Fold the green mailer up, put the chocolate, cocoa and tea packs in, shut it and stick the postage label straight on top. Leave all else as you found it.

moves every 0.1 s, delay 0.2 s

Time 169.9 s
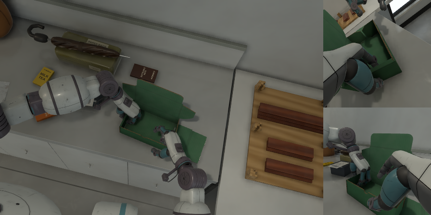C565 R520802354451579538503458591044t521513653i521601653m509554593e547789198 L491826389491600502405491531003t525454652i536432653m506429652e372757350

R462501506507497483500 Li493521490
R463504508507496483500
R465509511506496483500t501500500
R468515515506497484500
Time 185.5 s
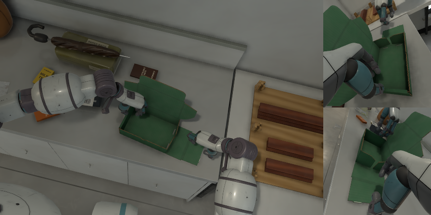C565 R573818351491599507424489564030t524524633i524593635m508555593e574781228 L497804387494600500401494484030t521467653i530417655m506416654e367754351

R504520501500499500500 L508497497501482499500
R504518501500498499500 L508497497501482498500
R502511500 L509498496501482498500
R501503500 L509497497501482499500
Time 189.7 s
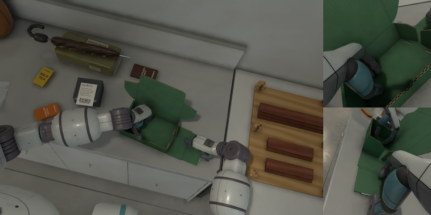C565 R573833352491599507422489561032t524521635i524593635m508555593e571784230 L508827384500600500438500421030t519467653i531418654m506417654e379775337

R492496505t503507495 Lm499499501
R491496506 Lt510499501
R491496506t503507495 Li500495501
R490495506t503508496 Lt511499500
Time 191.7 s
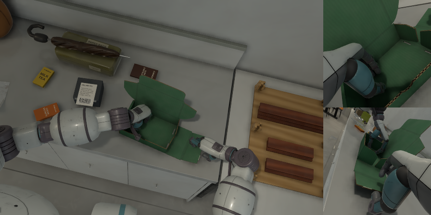C565 R576829351473594521426466558029t524524633i524593635m508555593e565788229 L508827384502600500438501422030t526467653i530417655m506416655e378775336

Lt499501500
Lt498501500i500497501
Lt497497500i500501500m500501500
R501502502 Lt497492499i500504499m500503499
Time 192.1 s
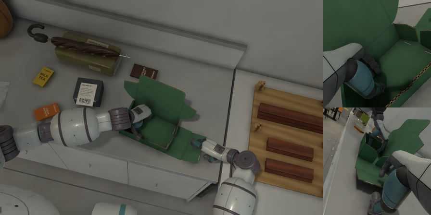C565 R576830351473594521426466558030t524524633i524593635m508555593e565788229 L508827384501600500438501421030t525467653i529417654m506417654e379775336

R501503503 Lt498488498i500507499m500504499
hold
R501502502 Lt498491498i500505499
Lt498493499i500502500m500499500
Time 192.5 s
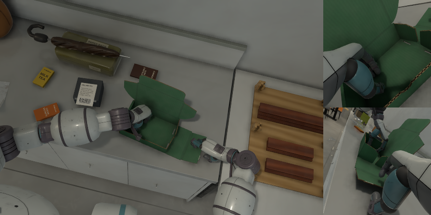C565 R576830351473594521426466558030t524524633i524593635m508555593e565788229 L508827383501600499438500421025t524465653i529420654m506420653e379775336

Lt497495499i500501500
R491503504499497500500 Lt497498500i500498501m500498501
R472506507499490500500 Lt497499500
R463497510500489500500 Li500497501m500498501
R469477512500494501500 Lt497500500
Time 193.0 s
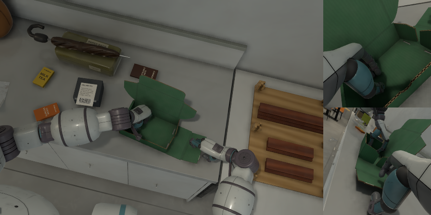C565 R571831352472594519422466553030t524524633i524593635m508555593e565788231 L508827383500600499438500421024t524465653i529422654m506419654e379775336

R474463513
R473461514 Li500496501
R469467516 Lt497500501
R464473518
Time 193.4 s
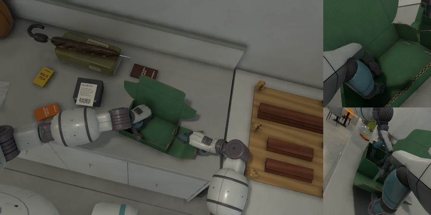C565 R558817357471594518420466549030t524523633i524593635m508555593e566788233 L508827383500600499439500421025t524466653i529422653m506419654e379775336

R460481520
R457489522t501501500e488510517 Lt497501500
R455500523e483513518
R454512524t501504500m500498498e478515516
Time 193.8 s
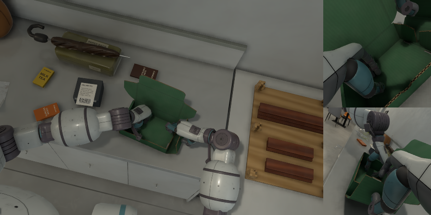C565 R542806363472594517419467549033t523521633i524593635m508557595e565789239 L508827383500600499438499421025t524465653i529421654m506418654e379775336

R464518520500501502500m500497498e479514511
R482516512t501503500m501495497
R504501501m500498499
R522493492m500500499
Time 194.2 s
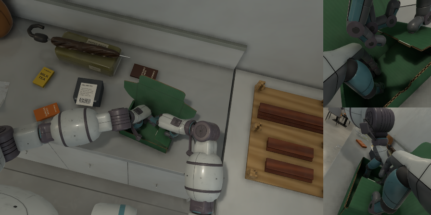C565 R527810370472595516419468549028t524525633i524593635m508555594e559793245 L508827383501600499438500421025t524466653i529421654m506419654e379775336

R532492486
R537496485t500499500
R538500485t500498500
R537501485
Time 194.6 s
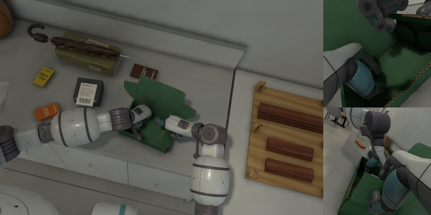C565 R538806365471594518420466549028t525526633i524593635m508555592e563790240 L508827383501600499439500421025t524466653i529421654m506419654e379775336

R538498484500503501500m500500501
R539491482502509503500e498498476
R541489480503514504500e490503471
R542495477504516504500
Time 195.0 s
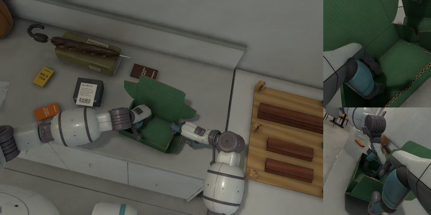C565 R554804358470593521424463553029t525524633i524593635m508555593e566787232 L508827384501600499438500421025t524466653i529421654m506419654e379775336

R543502476504516504500
R543505477504516505500
R534506483503512504500
R517505492
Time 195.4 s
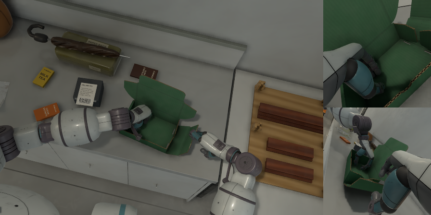C565 R573802348470589534441454567029t525524633i524593635m508555593e560789220 L508827383501600499439500421025t524466653i529421654m506419654e379775336

hold
hold
hold
hold
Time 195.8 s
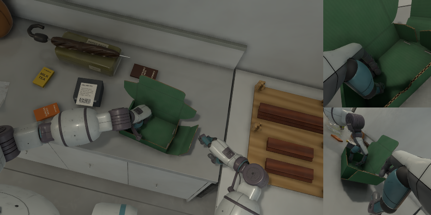C565 R577803346470588537445453569029t525524633i524593635m508555593e558790217 L508827384501600499438500421025t524466653i529421654m506419654e379775336

hold
Rt500498505i500504507m500500505
Rt500488515i500515516m499502524
Rt502474519i502528518m498527550
Rt500467513i504527511m498566553
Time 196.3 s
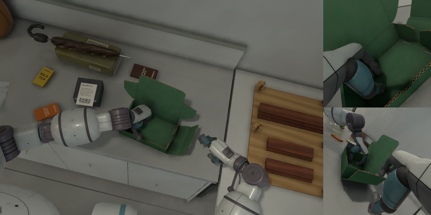C565 R577803346470588536445453569035t525521639i524599644m508554601e558790217 L508827383500600499439500421025t524466653i529421654m506419654e379775336

Rt498475504i506520502m499564534
Rt496487499i504508499m500543510
Rm500521500
hold
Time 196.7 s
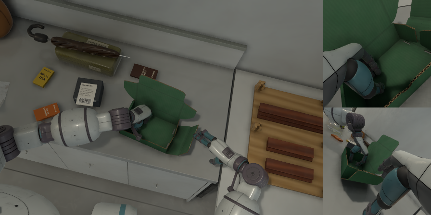C565 R577803346470588536445453569116t523488652i529629654m506619655e558790217 L508827383500600499439500421025t524466653i529421654m506419654e379775336

hold
hold
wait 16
R499508503t500509502i500495501m500497500
R497514505t500512502i500491501m500493500
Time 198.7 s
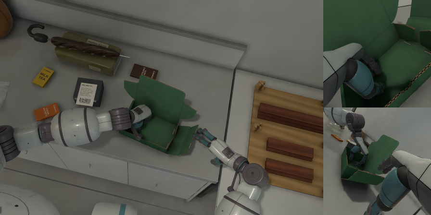C565 R577803346470588536445453569119t522487652i530630654m506630654e558790217 L508827383500600499439500421025t524466653i529421654m506419654e379775336

R495517506t500514501i500489500m500490500
R496516506t500512500i500490500m500489500
R498511504t500510500i500490500m500489500
Rt499510500i501500500m500490500
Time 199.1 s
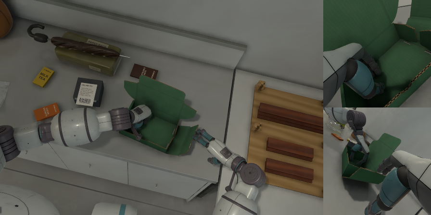C565 R575808347470588536445453569100t522500653i529618654m506621654e556791218 L508827383500600499439500421025t524466653i529421654m506419654e379775336

Rt500511500i500503500m500489500
Rt500511500m500489500
Rt500510500m500489500
Rt500509500m500489500
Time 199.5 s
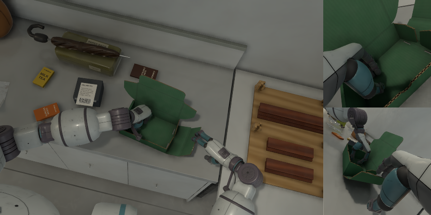C565 R575810348470588536445453569079t521513653i530616655m506608654e556792218 L508827383500600499439500421025t524466653i529421654m506419654e379775336

Rt500497500i500499500m500498500
Rt500505499i500491501m500499500
Rt500497500i500498500m500499500
Rt500502500i500497500m500495500
